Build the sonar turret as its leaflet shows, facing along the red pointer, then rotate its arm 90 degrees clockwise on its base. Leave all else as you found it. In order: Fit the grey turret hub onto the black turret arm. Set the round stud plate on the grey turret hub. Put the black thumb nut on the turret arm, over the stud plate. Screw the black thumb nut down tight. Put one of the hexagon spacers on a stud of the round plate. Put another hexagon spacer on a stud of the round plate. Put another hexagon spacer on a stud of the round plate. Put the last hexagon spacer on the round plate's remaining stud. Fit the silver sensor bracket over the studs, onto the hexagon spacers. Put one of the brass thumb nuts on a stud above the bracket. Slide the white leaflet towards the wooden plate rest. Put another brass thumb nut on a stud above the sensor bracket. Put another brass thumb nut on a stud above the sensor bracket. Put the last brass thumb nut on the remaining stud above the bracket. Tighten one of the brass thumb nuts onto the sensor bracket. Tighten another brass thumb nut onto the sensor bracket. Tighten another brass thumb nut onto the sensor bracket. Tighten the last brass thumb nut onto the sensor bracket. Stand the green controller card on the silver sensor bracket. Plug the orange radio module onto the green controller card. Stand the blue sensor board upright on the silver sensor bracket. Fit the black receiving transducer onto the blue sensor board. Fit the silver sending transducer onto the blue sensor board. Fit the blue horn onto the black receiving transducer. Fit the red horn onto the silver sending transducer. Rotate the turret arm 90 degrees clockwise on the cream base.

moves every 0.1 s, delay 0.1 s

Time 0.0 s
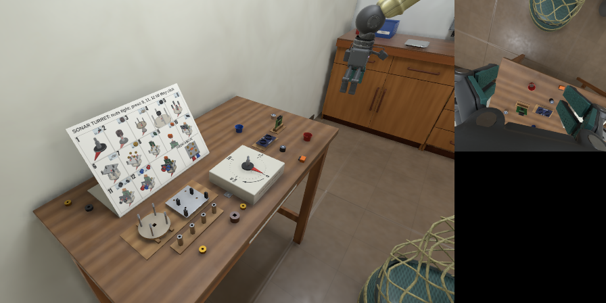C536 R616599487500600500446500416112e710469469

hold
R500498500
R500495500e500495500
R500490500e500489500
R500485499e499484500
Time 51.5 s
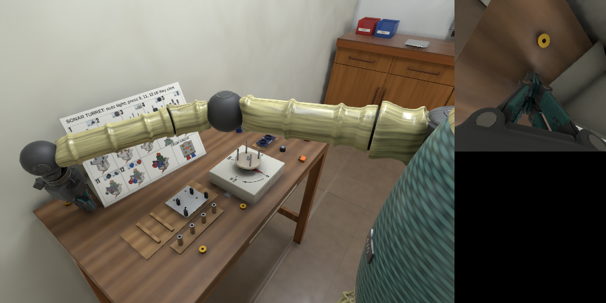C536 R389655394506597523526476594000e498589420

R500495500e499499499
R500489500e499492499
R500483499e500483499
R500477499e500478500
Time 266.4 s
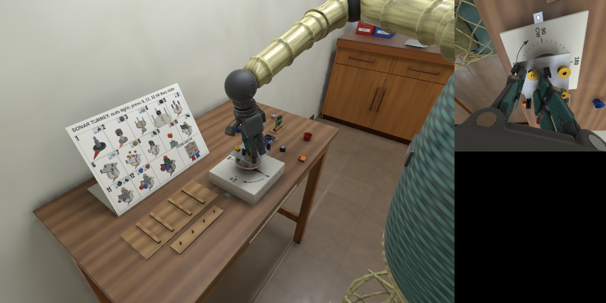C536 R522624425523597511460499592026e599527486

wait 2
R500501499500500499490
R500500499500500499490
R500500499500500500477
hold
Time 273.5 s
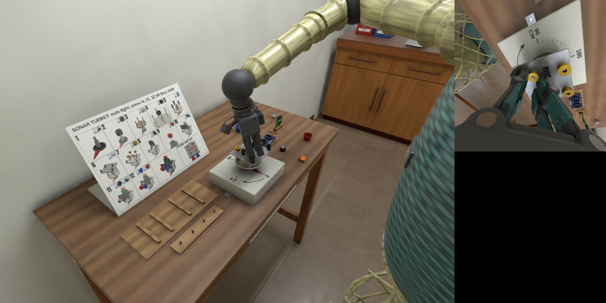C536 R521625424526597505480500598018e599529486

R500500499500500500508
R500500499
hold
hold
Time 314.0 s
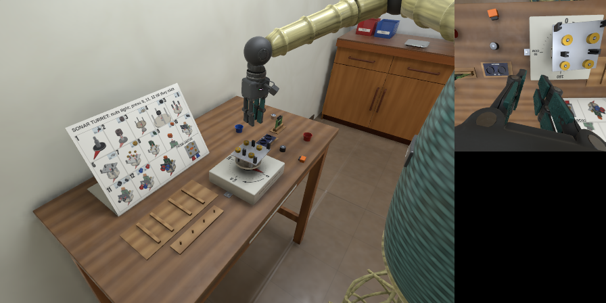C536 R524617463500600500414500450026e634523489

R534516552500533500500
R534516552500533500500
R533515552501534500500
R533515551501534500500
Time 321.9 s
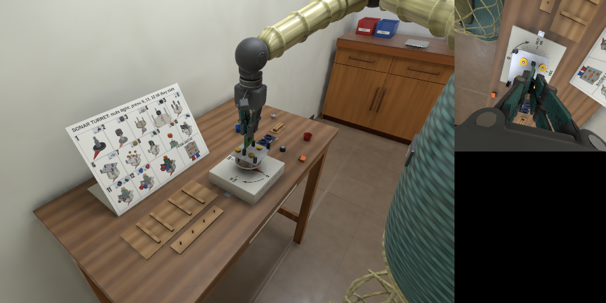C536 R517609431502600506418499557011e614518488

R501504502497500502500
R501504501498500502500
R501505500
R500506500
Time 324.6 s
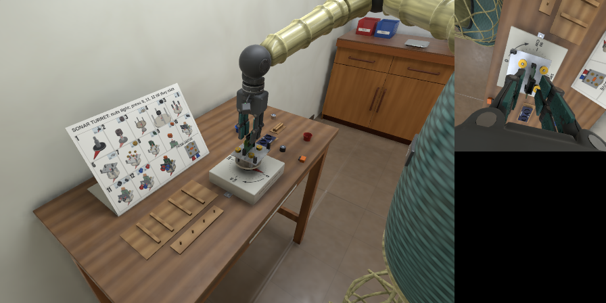C536 R517614432499600501418499557030e618521488

R510475502500507499500
R522471507500515499500
R536488512500525500500
R548514517500533500500e554514500
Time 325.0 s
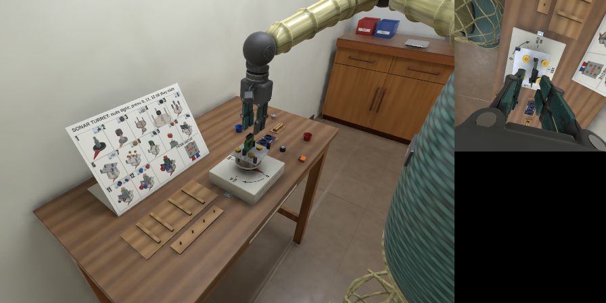C536 R523604434499600501428499569030e630517488

R554532519499537500500e559523497
R553536520499537500500e561524494
R553535518500537500500
R553534517500537499500
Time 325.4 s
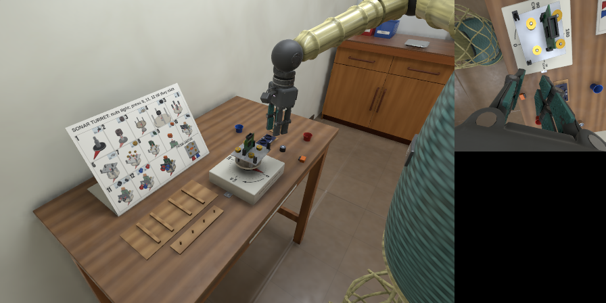C536 R543615441500600500468500595030e650525487

R553534517500537499500
R551533518500536500500
R547533517500533500500
R540531514500529500500
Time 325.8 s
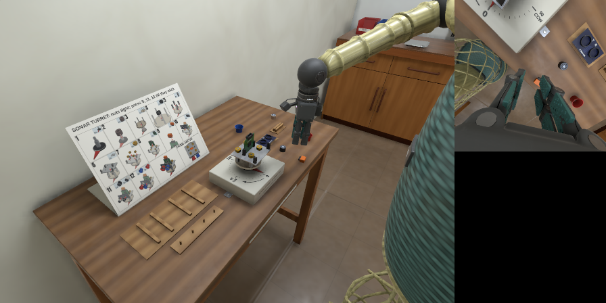C536 R569632450500600500529500596030e680533478

R526527509500519500500
R512521503500508500500
R503512500500502499500
hold
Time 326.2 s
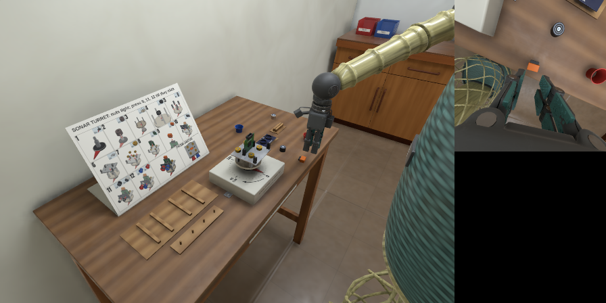C536 R579643453500600499550501586030e686535475

hold
hold
R499508500500500500516
R498518501
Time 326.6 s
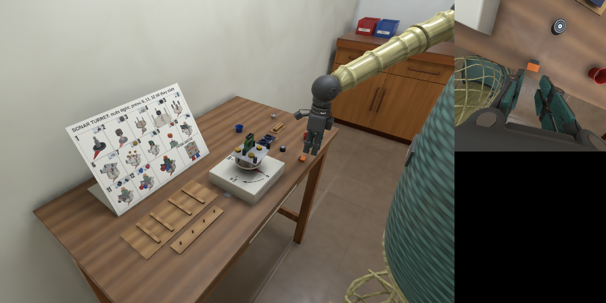C536 R579643453500600499550500586030e685535476

R497525501501500500500
R498526500
R499521499
R500514500
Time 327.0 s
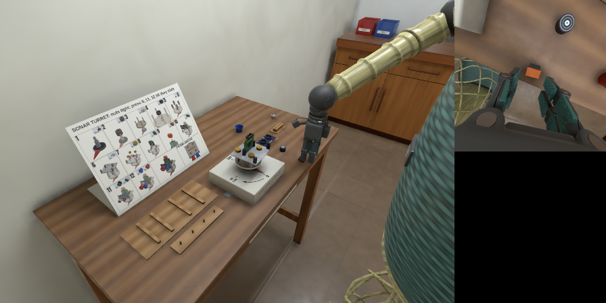C536 R578653454500600500550500586046e680536478

R500507499
hold
hold
hold
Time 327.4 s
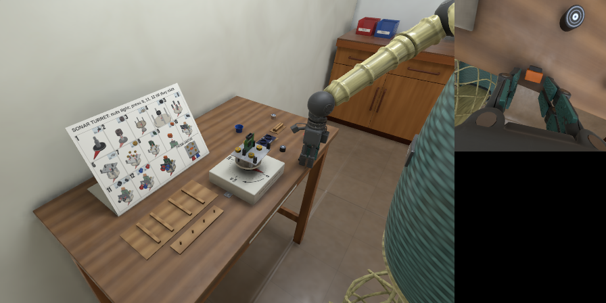C536 R578657454500600500550500586046e677537479

R500500500500500500460
R500500500500500500460
R499499500500500500460
R499499499500500500470
hold
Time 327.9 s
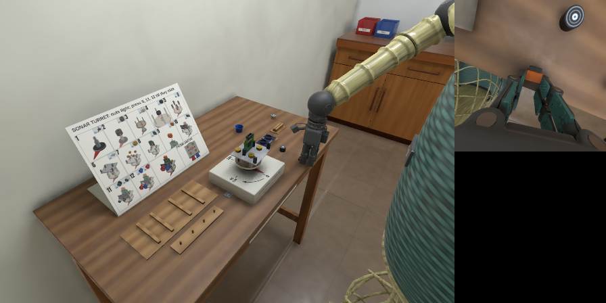C536 R578657454500600500550500586027e677537479

hold
R500496500
R500491500
R500484500
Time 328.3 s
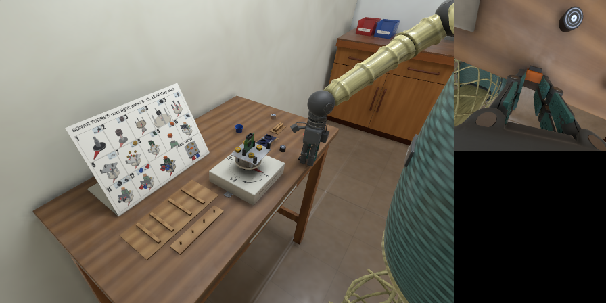C536 R578655454500600500550500586027e678536479

R500478499
R500478499
R500483500
R500490499
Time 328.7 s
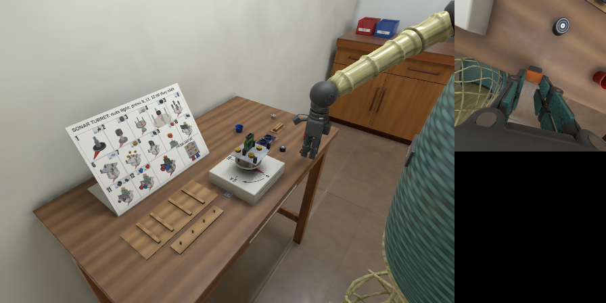C536 R578647454500600500550500586027e683535477

R499495499
hold
hold
hold
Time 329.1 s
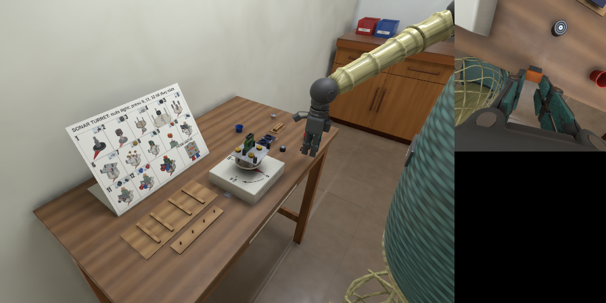C536 R578645454500600500550500586027e683535477

B499500496
B495500483
B491500466
R504499499 B487501451
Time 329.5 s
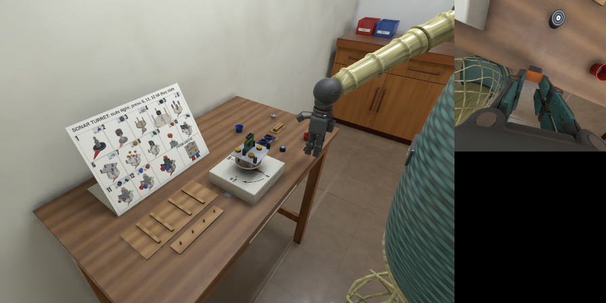C536 R587646454501600500555500584027e693535472

B484501441
B483501436
B483501437
B484501442
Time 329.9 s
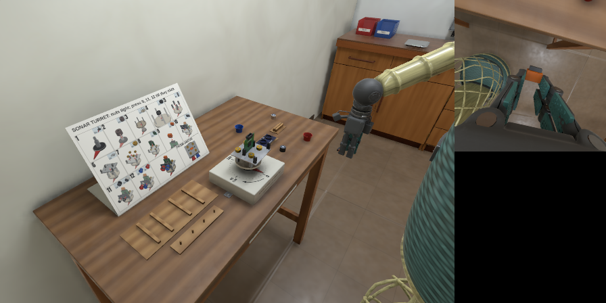C536 R621646451500600500569500572027e729535448

B487501453
B491500469
B496500487
R496501501
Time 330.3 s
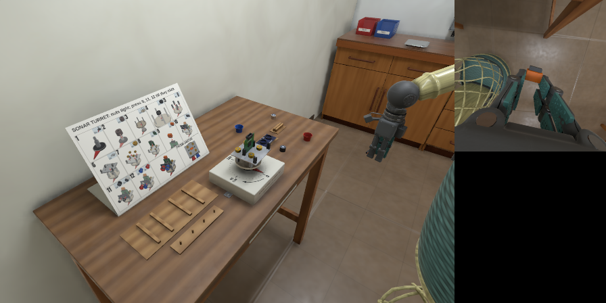C536 R639645446500600500576500565027e745535434

hold
hold
hold
hold
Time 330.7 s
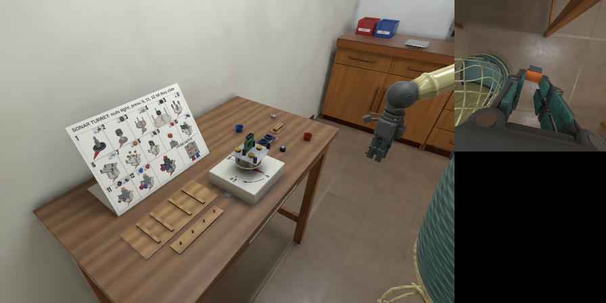C536 R638646447500600500576500565027e745535434

hold
hold
R500499500
hold
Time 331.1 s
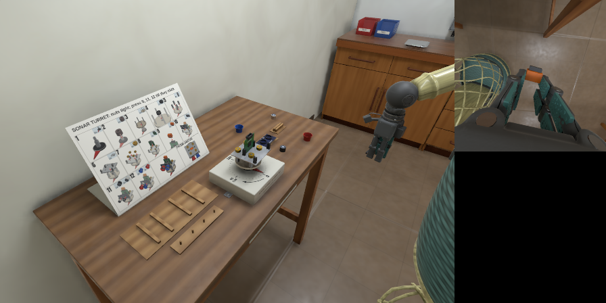C536 R638646447500600500576500565027e745535434

R498499499500499500500
R491497501500491500500
R482493503500482500500
R470487506500470500500
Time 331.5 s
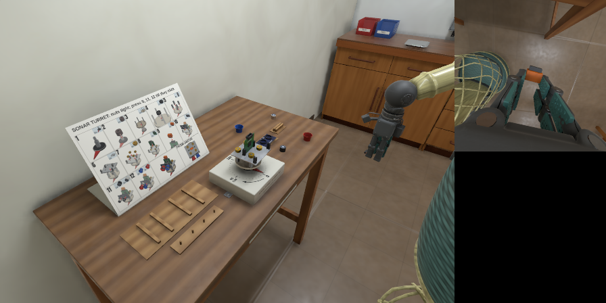C536 R636645447500600500569500572027e744534435

R459483508500459500500
R451480509500451500500
R448479510500447500500e453489532
R447478510500445500500
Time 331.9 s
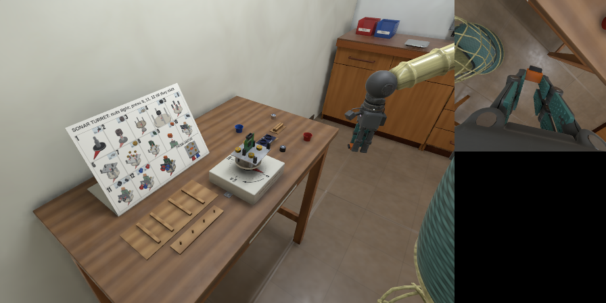C536 R618637451500600500513500599027e729530447

R447478510500445500500
R447478510501445500500
R448479510503445500500e452484520
R453481509508448499500e457486516
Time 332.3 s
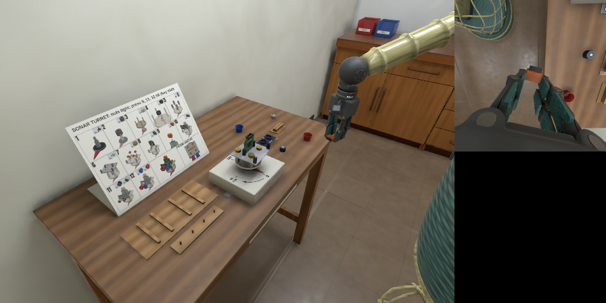C536 R592627456500600502428499569027e702521461

R460484509514452499500e462485512
R465485508518454500500e468484508
R466486507521456500500e475485506
R464485507524460500500e473488505
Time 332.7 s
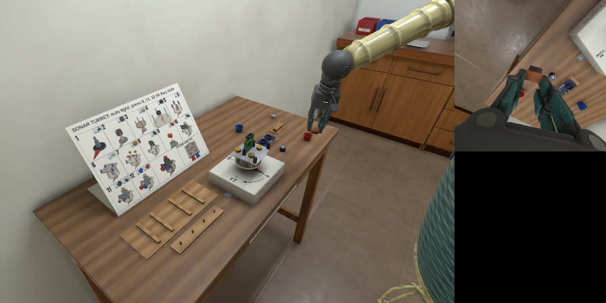C536 R576621460493597525400492505027e687515465

R462484508526464500500e473489505
R460483508528467502500e474492504
R457482509529471505500e476496504
R454481509528477511500e481506504
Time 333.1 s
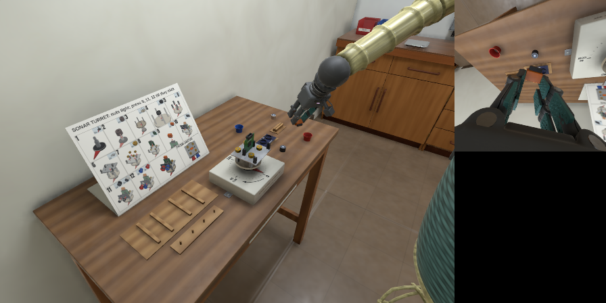C536 R561615464476583550409498459027e678511467

R452479510527482516500e484517504
R453479508526484519500e488525504
R456481502525485521500e492530505
R469486478522485522500e492537503
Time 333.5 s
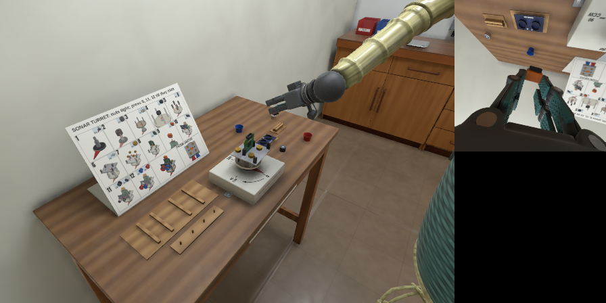C536 R540606468446552566423501436027e670516469

R482492454519486521500e492541503
R487496440516488518500
R483498439513491516500e468538502
R478502446509493512500e462535500
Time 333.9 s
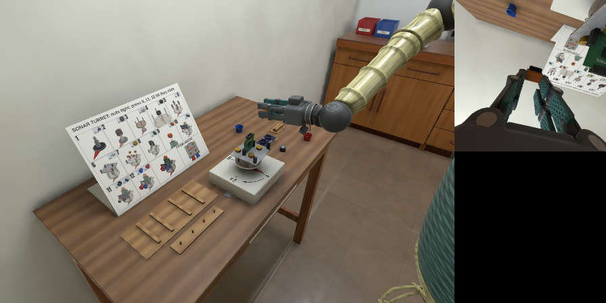C536 R530603446423514562437501422027e659535471

R475500457506495509500e461528498
R479499469504496507500
R486501479502497505500
R492503488501498503500
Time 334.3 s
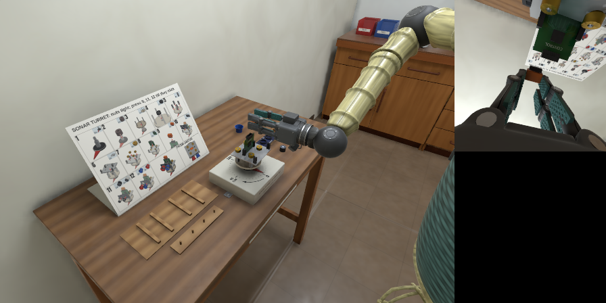C536 R521603432419502558442500419027e647543470

R496505493501499501500
R498505497
R500505499
R500504500
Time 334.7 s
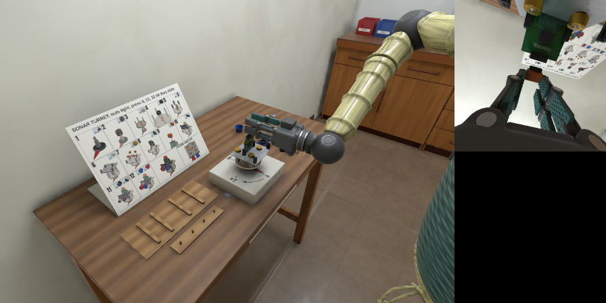C536 R520605430418500557443500418027e643546469

R500503501
hold
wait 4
R500501500
hold
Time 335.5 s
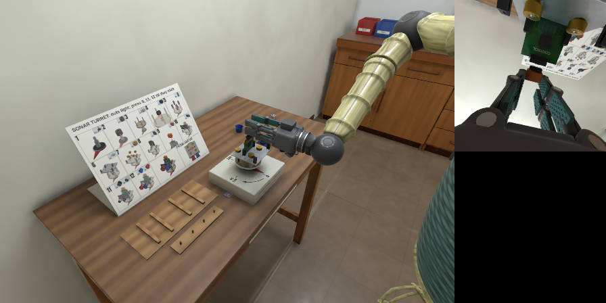C536 R520606430418500557443500418027e643546469

R501502500499499501500
R500504500
R500504500500500500500
R499502500
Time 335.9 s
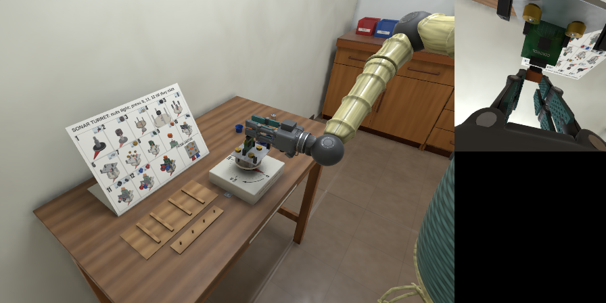C536 R520607430418500557443499418027e643547469

R500501500
R501501500
R501501499
R500501499
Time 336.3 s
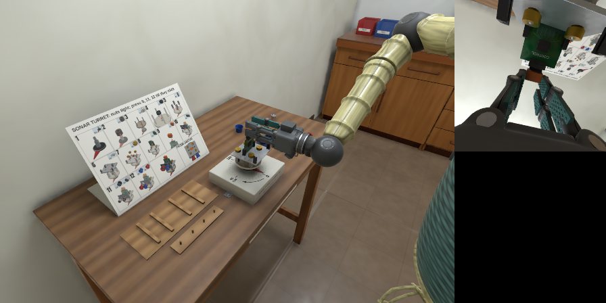C536 R520607430418500557443499418027e643547469

R499502499
R499503499
R499504500
R500506500
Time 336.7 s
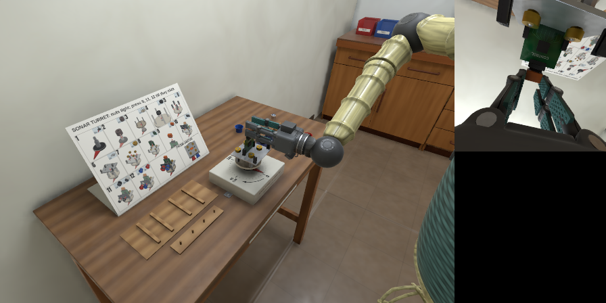C536 R520608430418499557443500418027e643548469

R500507499
R500506499
hold
R499500500
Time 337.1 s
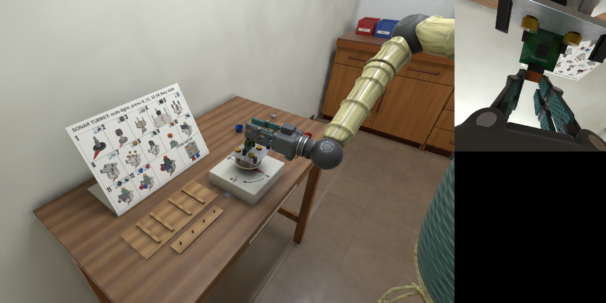C536 R520609430418499557443499418027e642549469

hold
hold
hold
hold
R500500499500500500500
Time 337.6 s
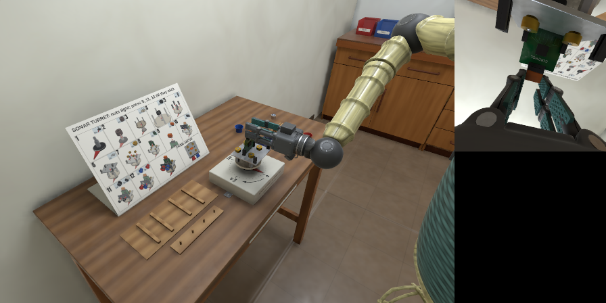C536 R520609430418500557443499418027e642548469

R500500499500500500515
hold
hold
hold
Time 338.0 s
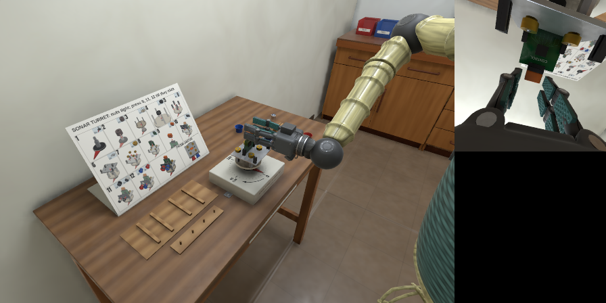C536 R520609430418500557443499418042e642548469

R503500498
R510500493
R515493489
R516477489
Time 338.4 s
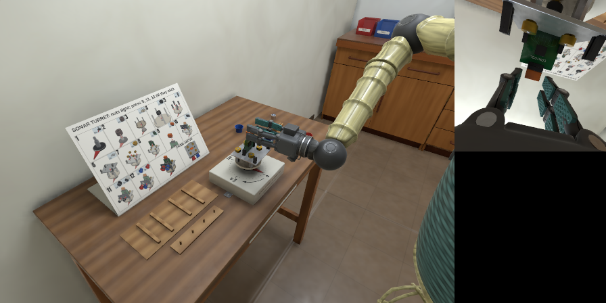C536 R523609428418500557443499418042e643548469

R512466497498500497500e518475504
R506464512494500491500e525461503
R503478527490501485500
R503503539485501479500
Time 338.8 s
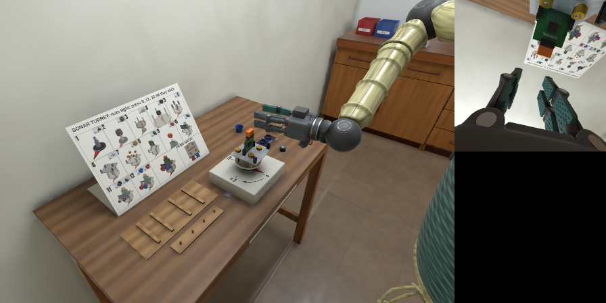C536 R527596430418510557443500418042e651538471

R505525546482501475500
R506534547482501473500e517456497
R507536545482501474500
R507535542482501475500
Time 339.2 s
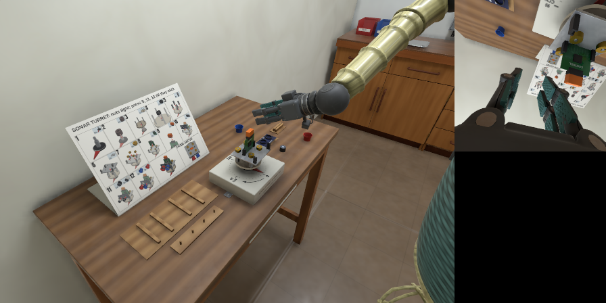C536 R530607449431552550441500419042e661518470

R506532539483501477500
R504527534485501480500e469457491
R504523530487501482500e461461489
R504522527488501483500e455462487
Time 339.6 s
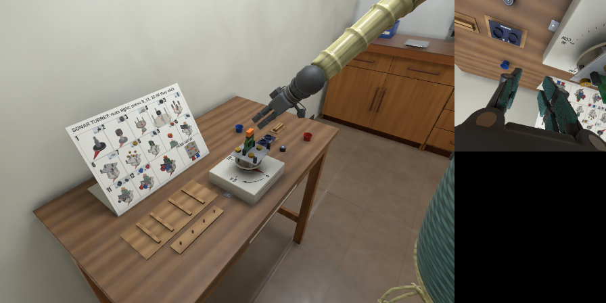C536 R532620466451580535440499420042e653501467

R504520526489501484500e453469486
R503519524490502485500e465488492
R502518523491502486500e483511501
R504519523490501487500e498531509
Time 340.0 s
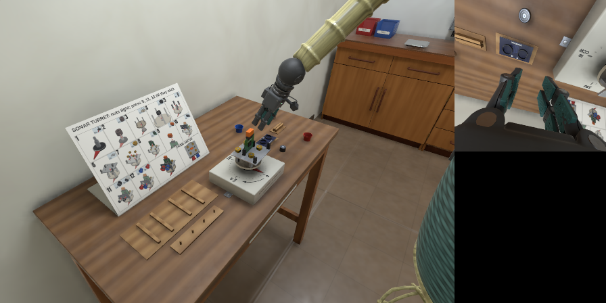C536 R534629477471593522439500421042e637490463

R505522527489501485500e496539510
R505525530487501483500
R502522524489500485500
R501515516492500490500
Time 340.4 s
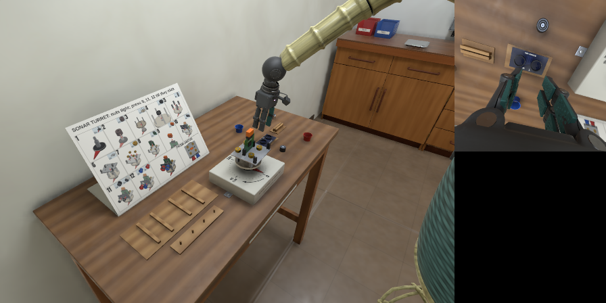C536 R536639489493600505438500422042e633505467

R501506507496500495500
R502502502
hold
hold
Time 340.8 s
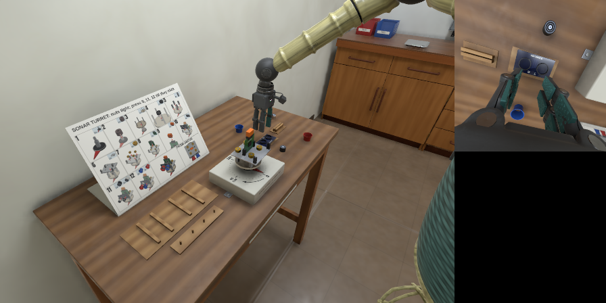C536 R536642492500600499438499422042e630513467

hold
hold
R500499499500500500540
R500499499500500500540
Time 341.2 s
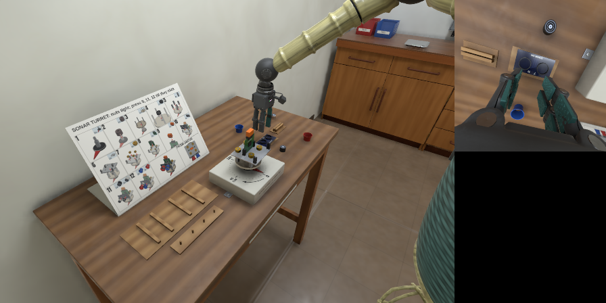C536 R536642492500600500438499422042e630513467

R499500500500500500540
R499500500500500500540
R500500499500500500522
hold
